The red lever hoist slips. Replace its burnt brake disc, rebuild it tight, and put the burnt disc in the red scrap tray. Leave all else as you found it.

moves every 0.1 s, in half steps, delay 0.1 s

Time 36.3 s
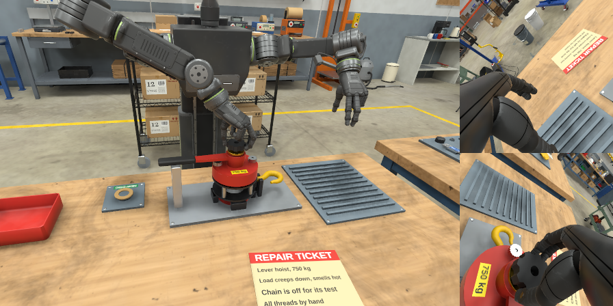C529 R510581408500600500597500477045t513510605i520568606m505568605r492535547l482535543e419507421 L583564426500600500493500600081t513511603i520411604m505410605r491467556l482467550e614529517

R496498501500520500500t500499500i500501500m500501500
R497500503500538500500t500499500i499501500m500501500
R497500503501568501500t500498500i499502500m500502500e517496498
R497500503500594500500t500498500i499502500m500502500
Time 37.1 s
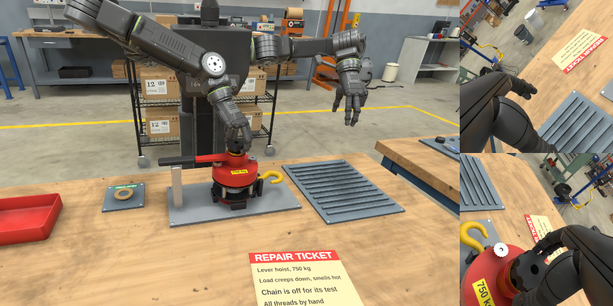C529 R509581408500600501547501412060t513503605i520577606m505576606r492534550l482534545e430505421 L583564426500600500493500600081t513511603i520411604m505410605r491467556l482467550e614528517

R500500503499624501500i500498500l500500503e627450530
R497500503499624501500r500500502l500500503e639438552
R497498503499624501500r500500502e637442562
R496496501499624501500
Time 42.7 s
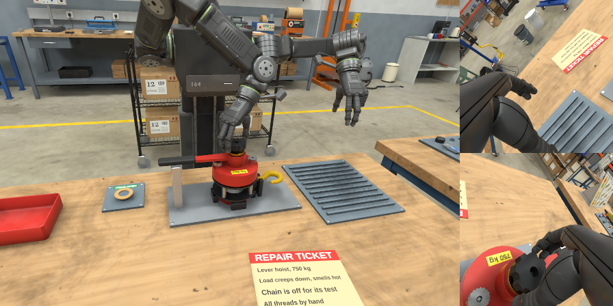C529 R510581408500600500421500438060t513503605i520575606m505575606r492534555l482533549e466494434 L583564426500600500493500600081t513511603i520411604m505410605r491467556l482467550e614528517

hold
hold
R497498503
hold
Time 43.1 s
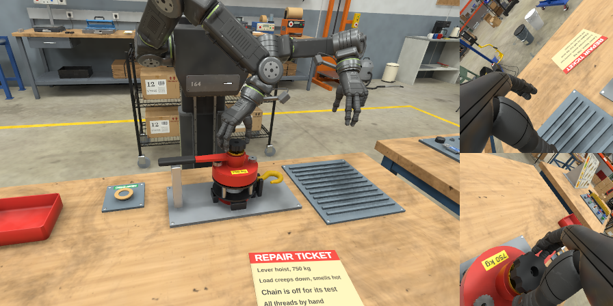C529 R510581408500600500419500441060t513503605i520575606m505575606r492534556l482533550e468494436 L583564426500600500493500600081t513511603i520411604m505410605r491467556l482467550e614528517

Rt500505500i500496500m500495500
R499500501500496500500
R497500503500494500500t500505500i500496500m500495500
R496500501500492500500t500504500i500496500m500495500
R496498501500494500500t500504500i500496500m500495500e493506493
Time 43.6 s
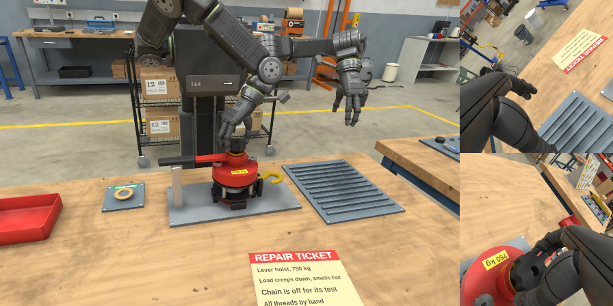C529 R510581408500600500420500439050t513508605i520571606m505570606r492534556l482533550e468493436 L583564426500600500493500600081t513511603i520411604m505410605r491467556l482467550e614528517

R499498501500494500500t500499500i500495500m500498500e492508491
R499498501500486500500t500501500i500500499e489508488
R499500501500472500500t500509500i499497500m500495499r500500499l500500499e481504485
R499500501500444500500t501518498i499493499m500491498r500500497l500500498e457506474
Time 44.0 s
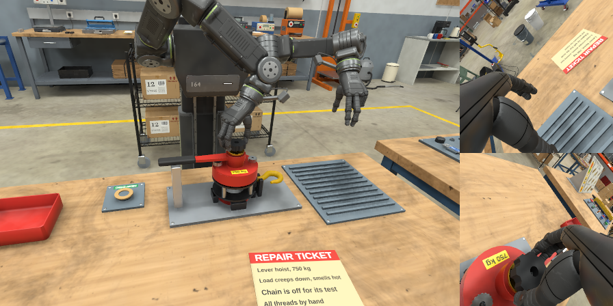C529 R510581408500600500424500435049t513507605i520569605m505569606r492534556l482533550e466494434 L583564426500600500493500600081t513511603i520411604m505410605r491467556l482467550e614528517

R499498501500408500500t501523496i499490499m500489497
R499498501500378500500l500500498e411492470
R497498503501362499500t500522496i499489499m501488497r500500498l501500498e391496467
R497498503501358499500r500500498e370520456
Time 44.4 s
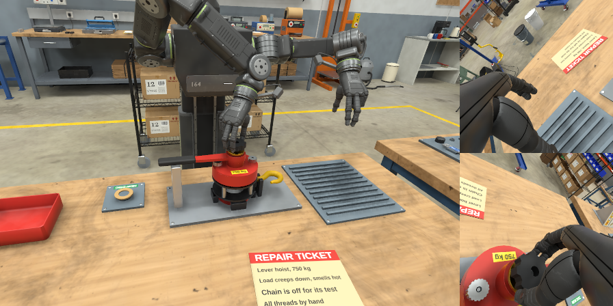C529 R510581408499600500466500406046t513510604i520568605m504568605r492534553l482533548e453493430 L583564426500600500493500600081t513511603i520411604m505410605r491467556l482467550e614528517

R497498503501356499500r500500498l500500498
R497498503499356499500r500500498l500500498
R497498503499354499500
R496498504501362499500m500488497r500500498l500500498e399532490
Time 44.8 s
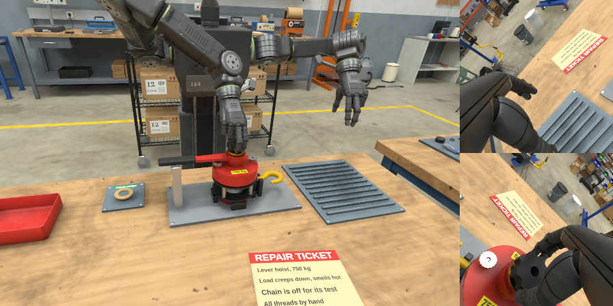C529 R510581408499600500546501411045t513510605i520568605m505568605r492534550l482533545e432497424 L583564426500600500493500600081t513511603i520411604m505410605r491467556l482467550e614528517

R496498504501376499500
R496498501501390499500e448532490
R497498500500418497500r500501499l500501499
R497498500500452497500
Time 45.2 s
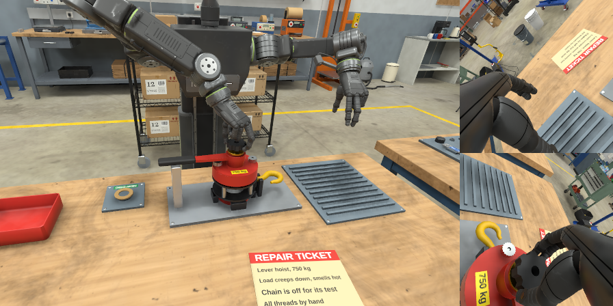C529 R510581409498600500593502463045t512510604i520568605m505568605r492533549l482533544e422502423 L584564426500600500493500600081t513511603i520411604m505410605r491467556l482467550e614528517

hold
R497498500501494499500
Rm500487497r499501499l500501499
hold
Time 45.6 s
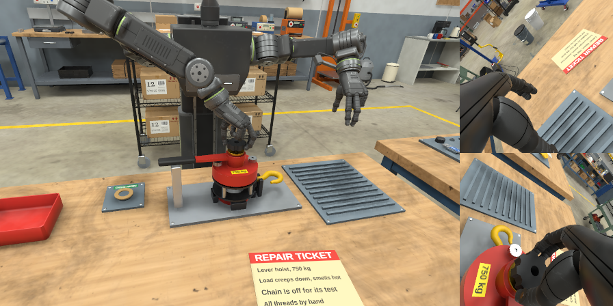C529 R510581408500600500597500477045t513510604i520568605m505568605r492534548l482534543e420504422 L583564426500600500493500600081t513511603i520411604m505410605r491467556l482467550e614528517

hold
R497498503500504500500t500515498i500492499m500491498
R497498503500508500500t500504500i500498500m500497500e499504499
R497498503500520500500t500499500i500501500m500501500e500502500
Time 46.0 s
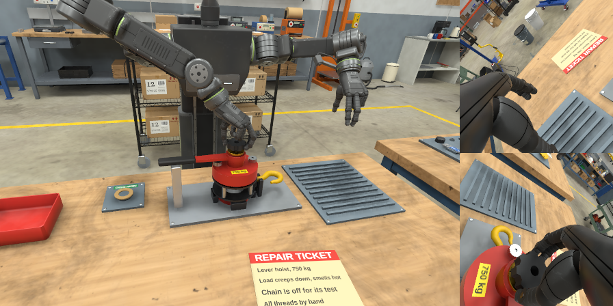C529 R510581408500600500597500475046t513510605i520568605m505568605r491535547l482535542e420504422 L583564426500600500493500600081t513511603i520411604m505410605r491467556l482467550e614528517

R497498503500538500500t500499500i499502500m500501500
R496500504499566501500t501498500i499502500m500502500
R497500503500594500500t501498500i499502500m500502500
R499498501499612499500t500494500i500506500m500505500r500500501l500499502
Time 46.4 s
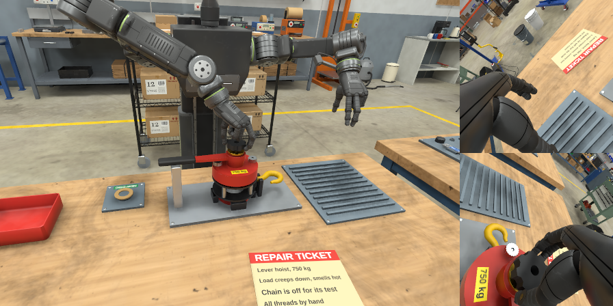C529 R509581409499600500588501453051t513508605i520572605m505572606r491535547l482535542e423502423 L583564426500600500493500600081t513511603i520411604m505410605r491467556l482467550e614529517

R500496500497620497500m500505500r500499504l501498503
R500496500497622500500t499497500i500503500m500503500r500499503l501498505
R499498501497624500500i500499500r500499505l500499503e607480508
R500500503499624501500i500499500l500500502e618472520
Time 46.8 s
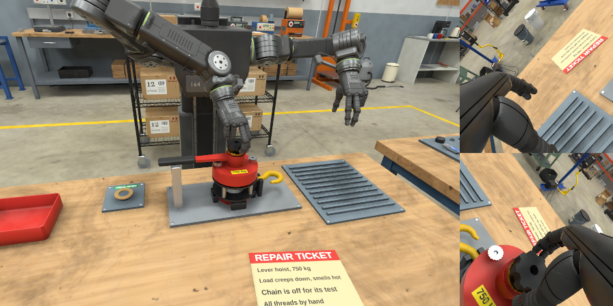C529 R510580408500600501540501408061t513503605i520576605m505576606r491534551l482533546e435501422 L583564426500600500493500600081t513511603i520411604m505410605r491467556l482467550e614529517

R498500504499622501500r500500504l500500501e633454542
R498500504499622501500r500500502l500500501e632454553
R497498503499624501500r500500502l500500501
R497496503499624501500l500500501e607492543
